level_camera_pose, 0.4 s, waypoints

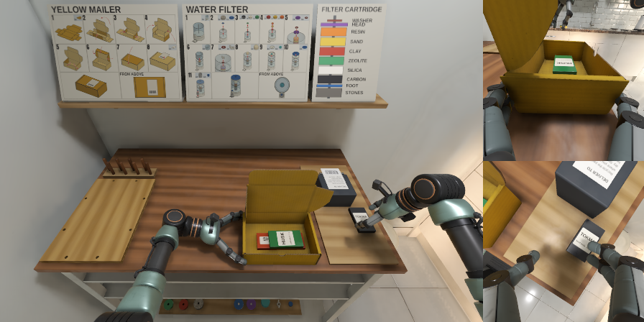R 404 590 396, -17 94 31, 81 -5 59, 73, tips 0 -46 145, 12 44 147, -12 44 147. L 9 663 372, 96 28 -3, -3 0 -100, 126, tips 0 84 140, 12 -81 142, -12 -80 143. Base. Head 0 41. Camera 1563, 0 66 75, 100 0 0
R601648349483594531581495559073t500500500i500500500m500500500 L502666343596528497497500400126t500500500i500500500m500500500 B500500500 E500500

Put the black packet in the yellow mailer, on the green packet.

R609652357498596528599499512074i500501500m500501500 Lt500470510i500514505m500529508
